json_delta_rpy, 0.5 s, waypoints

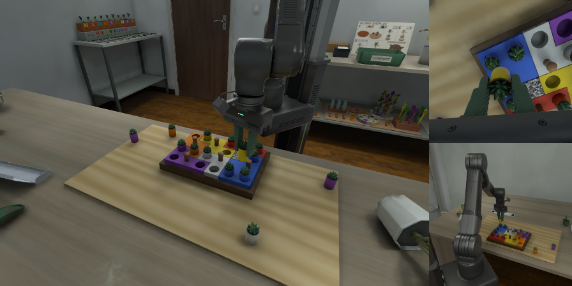R 423 335 134, 0 1 -100, 29 -96 -1, 27. Base. Camera 715 707 454, -40 -74 -54, -88 48 0

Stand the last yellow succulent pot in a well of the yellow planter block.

{"arm": {"position": {"x": -19.5, "y": -106.0, "z": -31.3}, "rotation": {"roll": -0.3, "pitch": 0.1, "yaw": 0.0}, "grip": 0.23}}
